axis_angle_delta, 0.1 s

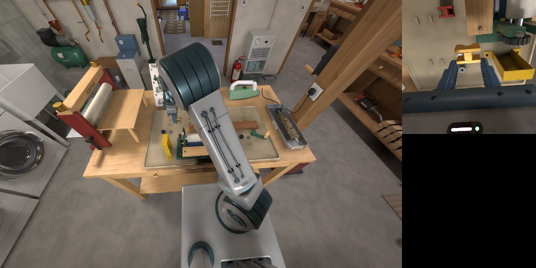R 517 252 187, 1 1 -100, -100 0 -1, 39. Base. Camera -3 145 741, 59 -4 -81, -7 -100 0

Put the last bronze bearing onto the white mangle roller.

position: -3.4 -1.0 3.8; rotation: -0.53 0.85 -0.04 0.3; gripper: 2.9
base: 0.0 0.0 0.0
